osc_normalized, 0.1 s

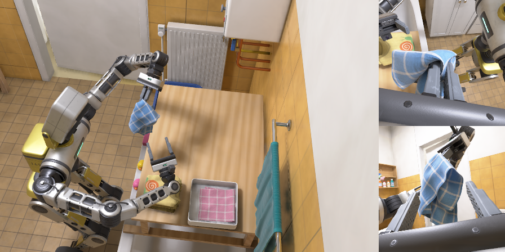R 452 78 1106, -47 75 47, 87 49 9, 74. L 353 215 1203, -23 -73 -64, -96 30 0, 7. Base. Camera 720 -892 2484, -8 62 -78, 98 18 4

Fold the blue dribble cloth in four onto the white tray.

[-0.009, 0.037, 0.010, 0.060, 0.001, 0.065, -0.35, -0.021, -0.015, -0.005, -0.005, -0.003, -0.027, 0.90, 0.000, 0.000, 0.000]
